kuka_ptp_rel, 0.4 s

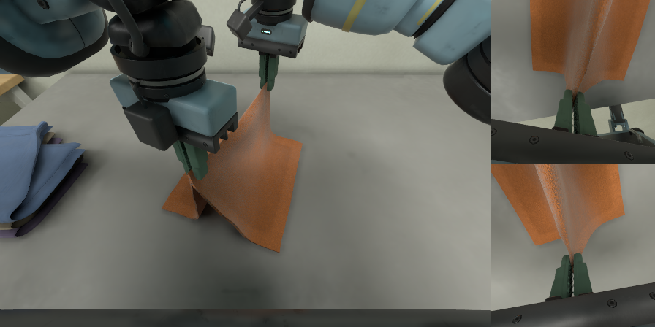R joints 139 9 -84 63 -86 102 -99, 615 -47 166, 9 -3 -100, 44 90 1, 4. L joints 142 25 -78 115 -65 101 68, 382 69 167, -5 1 -100, -44 -90 1, 4. Torso joints 278. Base. Head 0 52. Camera 228 0 372, 62 0 -78, 0 -100 0

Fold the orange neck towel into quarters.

R: PTP_REL {A1 4.89, A2 4.37, A3 -2.30, A4 4.26, A5 6.00, A6 1.83, A7 13.24}
R: GRIP(0.0)
L: PTP_REL {A1 5.13, A2 2.40, A3 -1.59, A4 -4.07, A5 3.81, A6 2.42, A7 -18.26}
L: GRIP(0.0)
